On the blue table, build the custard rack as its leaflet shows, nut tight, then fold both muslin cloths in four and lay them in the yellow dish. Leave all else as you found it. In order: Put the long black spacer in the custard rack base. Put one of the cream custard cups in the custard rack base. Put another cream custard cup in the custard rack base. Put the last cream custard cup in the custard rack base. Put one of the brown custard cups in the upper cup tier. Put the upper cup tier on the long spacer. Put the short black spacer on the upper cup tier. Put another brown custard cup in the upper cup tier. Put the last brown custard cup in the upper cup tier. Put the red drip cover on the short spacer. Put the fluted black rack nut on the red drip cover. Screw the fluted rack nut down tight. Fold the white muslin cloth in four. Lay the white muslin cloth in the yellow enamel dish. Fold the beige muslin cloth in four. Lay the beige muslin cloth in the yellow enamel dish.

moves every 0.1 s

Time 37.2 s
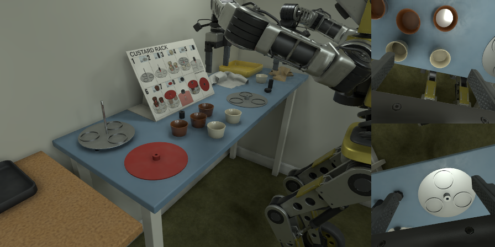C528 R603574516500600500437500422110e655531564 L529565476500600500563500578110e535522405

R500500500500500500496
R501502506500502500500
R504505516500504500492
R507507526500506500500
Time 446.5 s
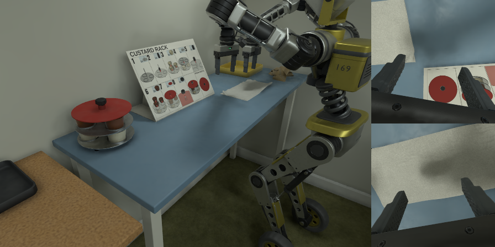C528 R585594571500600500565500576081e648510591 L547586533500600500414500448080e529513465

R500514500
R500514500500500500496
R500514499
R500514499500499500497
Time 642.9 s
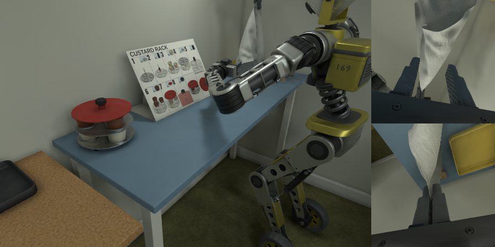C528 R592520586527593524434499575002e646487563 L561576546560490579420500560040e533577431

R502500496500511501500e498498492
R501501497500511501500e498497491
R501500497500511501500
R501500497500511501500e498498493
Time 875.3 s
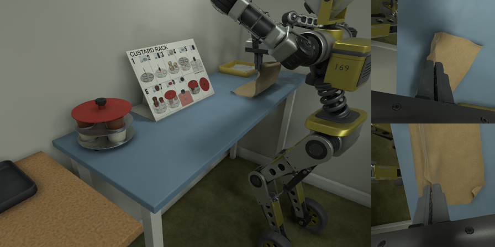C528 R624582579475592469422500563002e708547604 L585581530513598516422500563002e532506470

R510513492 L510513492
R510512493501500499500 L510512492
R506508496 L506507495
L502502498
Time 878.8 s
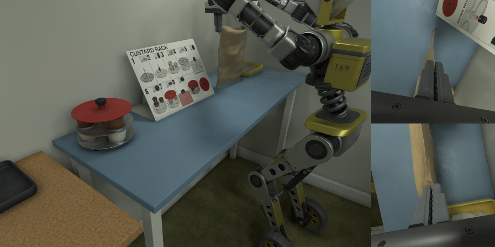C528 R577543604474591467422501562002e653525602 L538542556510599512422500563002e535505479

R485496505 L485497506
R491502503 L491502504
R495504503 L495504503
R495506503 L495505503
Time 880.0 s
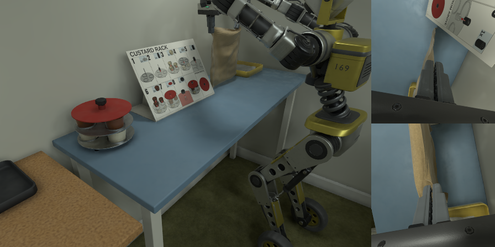C528 R570545607474591467422500563002e645525598 L531544559509599511422500563002e534507483

R505507496 L506507496
R511514492 L511514492e496499488
R514516491 L513516490
R513516490 L513516490
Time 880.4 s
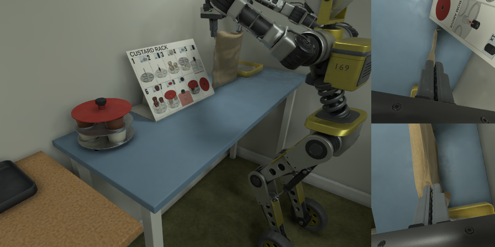C528 R574550604474591468422500563002e652529603 L535549556509599511422500563002e533507479

R513517490e521510510 L512517490
R513517491e521508508 L512516490
R513517491499500501500 L513516490
R512516490 L513516490
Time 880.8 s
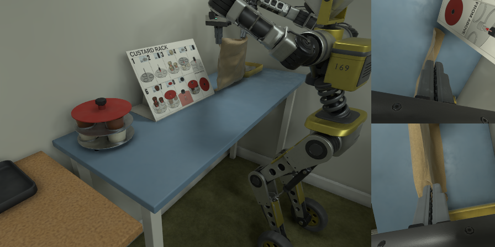C528 R580557600473591467422500563002e661533607 L541556552509599511422500563002e531509474

R512516491 L513516490
R513516491 L513516490499500500500
R513517490 L513517490
R513518490501499499500 L513517490
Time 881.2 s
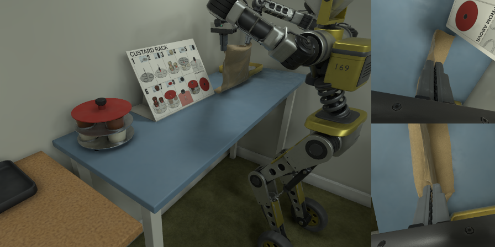C528 R585563596473590467422499563002e668538609 L546563548509599510422500563002e529510470

R514518490 L513518489499500500500e499500494
R514518489501500499500 L513518489499500501500
R514518490 L514517489499500501500
R513518490501500499500 L514518489
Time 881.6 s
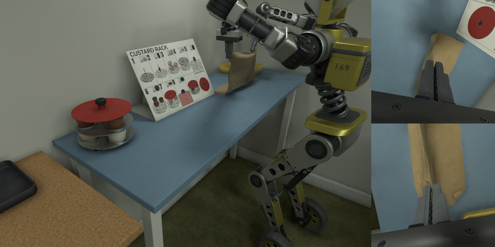C528 R591572591474591468422499562002e675541610 L552572542508599509422500563002e529511468

R513518490 L513518489499500501500
R514517489501500499500 L513517489
R514518489 L514517490499500500500
R513518490 L514518489499500500500
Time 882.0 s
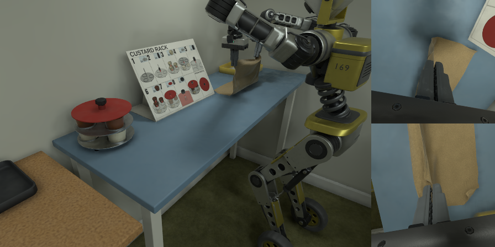C528 R597581586475592470422499563002e681545610 L558579537507599508422500563002e528512467

R514518490501500499500 L513518490499500501500
R514518489 L513517490
R513517490501500499500 L513517490499500500500e501499504
R513517490501500499500 L512516491498500501500
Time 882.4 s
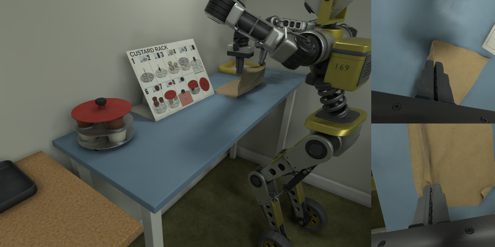C528 R602588582476593471422500563002e686548610 L563586533506600507422500563002e528513468

R513517490501499499500 L511514491
R513517490501499498500 L511514491
R513517490502500498500 L512514491499500500500
R513517490 L512515491499500501500
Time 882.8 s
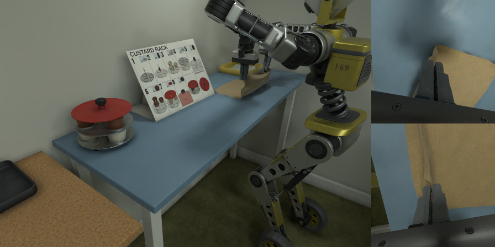C528 R609596577479594473422500562002e690550609 L569594529504600505422501563002e528513471

R514517490501500499500e509502498 L511515491499500501500
R513517490501500499500 L511515491499500501500
R512516490502500499500 L512514492499500501500
R513516489 L511513492
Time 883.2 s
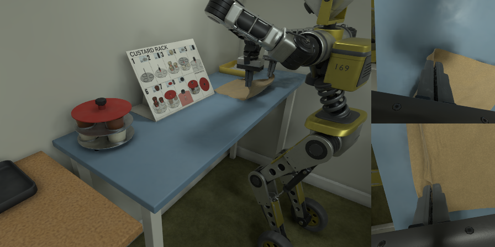C528 R615604572480595475422500562002e694552608 L574600525503600503422500563002e529513476

R512515490501500499500 L509511493499500500500
R511513491501500498500 L506508495498500501500e504496511
R510512491502500498500 L505505497e504496510
R510513492 L505505497
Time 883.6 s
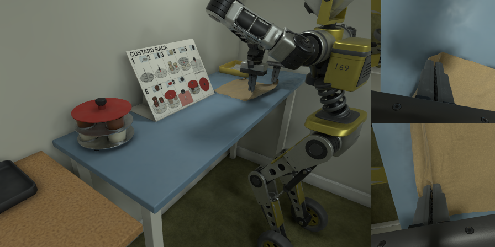C528 R619609568481595477422500562002e696554607 L577604523502600501422500563002e530513481

R510513491501500499500 L505506496499500500500
R511512491501500499500 L505506497499500501500
R510512492502500499500 L505505497499500501500
R510511492 L505505496
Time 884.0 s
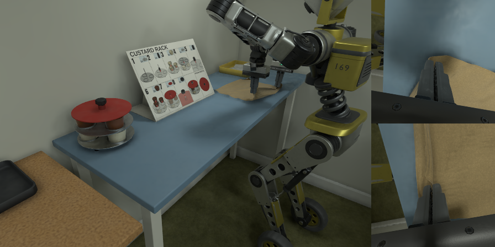C528 R623615564483596479422500563002e698556607 L579607521501600500422500563002e531513484

R506507494 L503503498
hold
hold
hold
hold
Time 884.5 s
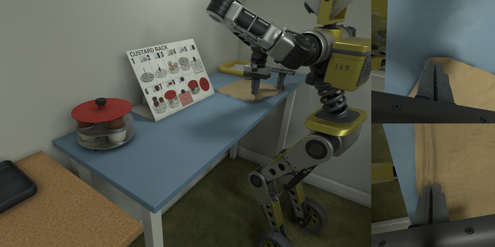C528 R625617562483596479422500563002e699557606 L581608521501600500422501562002e531514485

R501500499501500499500
R503500497502500498500
R504500495
R504500495502500498500
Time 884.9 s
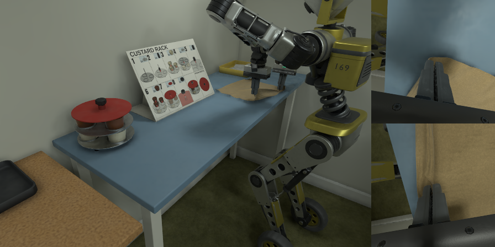C528 R627617561485597482422500563002e697557607 L581608521501600500422501562002e531514485

R504501495502500498500
R504501495502499498500
R504500496
R502500498
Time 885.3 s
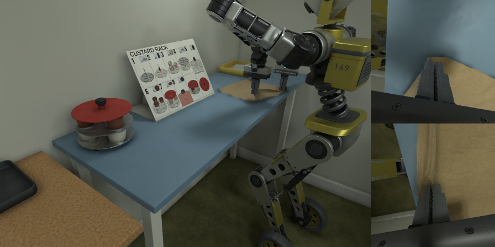C528 R628617559487598484422500562002e695557607 L581608521501600500422501562002e531514485

R501500499
hold
hold
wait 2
R500500500500500500510
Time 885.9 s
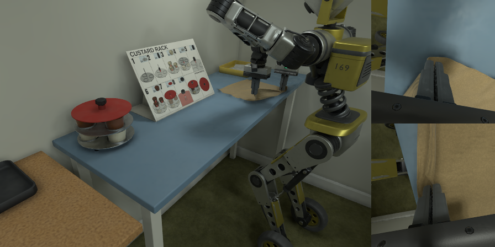C528 R628617559487598484422500562002e695557607 L581608521501600500422501562002e531514485

R500500500500500500508
hold
hold
R500500500500500500510
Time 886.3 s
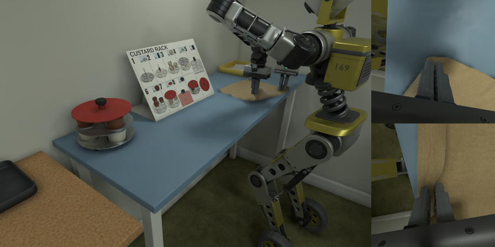C528 R628617559487598484422500562010e695557607 L581607521501600500422501562002e531514485

hold
hold
hold
R500499500500500500504
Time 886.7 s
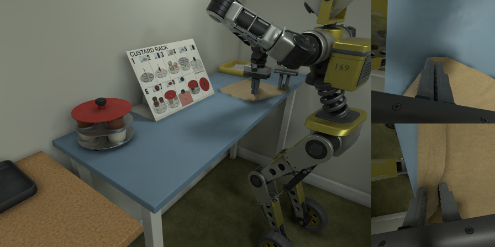C528 R628617559487598484422500562020e695557607 L581607521501600500422500562002e531514485

R500498501
R500497501
hold
hold
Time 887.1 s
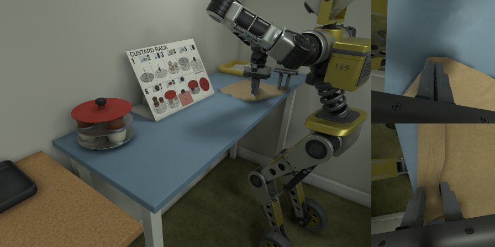C528 R628616559487598484422500562024e696557607 L581607521501600500422500562002e531514485

hold
hold
R498492505501503499503
R495483510501505498508
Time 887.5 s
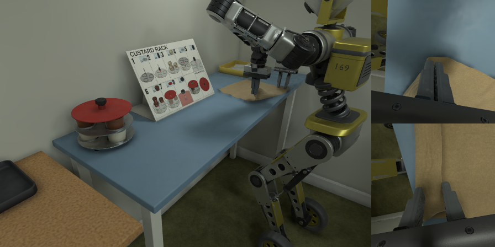C528 R628614561488598485424501565032e695556607 L581607521501600500422500562002e531514485

R492475513501507497500
R489471516502509497509e489481503
R486471515503512497500
R484473513503515496510
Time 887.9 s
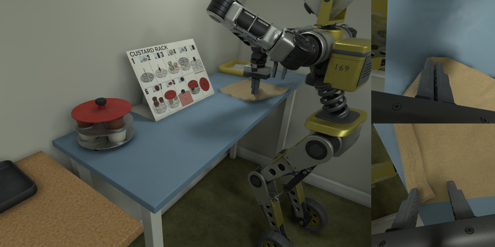C528 R623601567490599490435502576051e691549609 L581608521501600500422500562002e531514485

R482473512503516495500
R481473512504516495509
R482474512504515496500
R483474511503515496507
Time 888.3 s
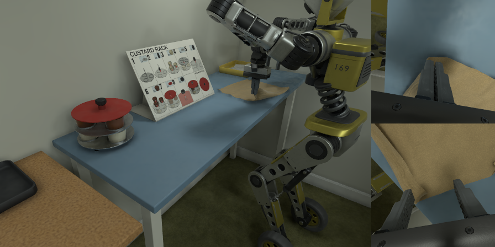C528 R615589572496600496455501589067e681542610 L581607521501600500422500562002e531514485

R484476510503514497500
R486480509503512497503
R490485507502509498500
R493489505501506498500
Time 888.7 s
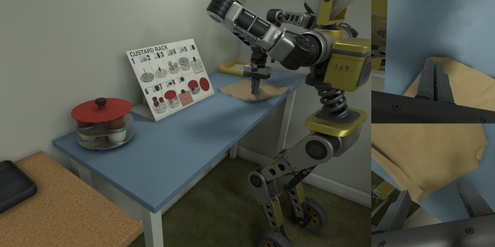C528 R609581576500600500471500596070e673537609 L581608521501600500422500562002e531514485

R496495503501503499500
R499499501
hold
hold
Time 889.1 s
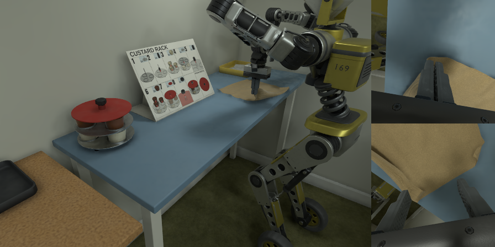C528 R609580576500600501472500596070e672536609 L581607521501600500422500562002e531514485

R498507505500503500492
R496515511500506500479
R495521516501508500500
R494524518502510500487
